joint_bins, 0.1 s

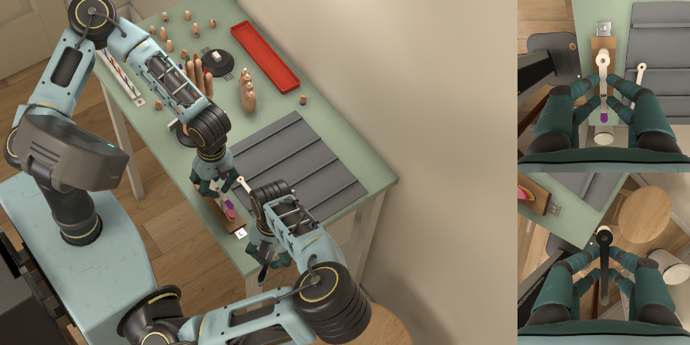R joints 127 31 -130 125 108 -59 135, 363 -107 880, 0 0 -100, 54 -84 0, 6, tips 18 -10 131, 19 12 131, -19 12 131, -19 -11 131. L joints 114 37 -121 123 98 -67 -104, 372 110 861, 0 0 -100, 100 -5 0, 6, tips 19 10 132, 19 -12 132, -19 -11 131, -19 11 131. Torso joints 626. Base. Camera -35 -615 2227, 31 43 -85, 80 -59 -1

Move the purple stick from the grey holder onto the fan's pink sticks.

128 128 128 128 128 128 128 0 128 128 128 128 128 128 128 128 128 128 128 128 127 128 127 128 127 129 128 0 128 128 128 128 128 128 128 128 128 128 128 128 128 128 128 128
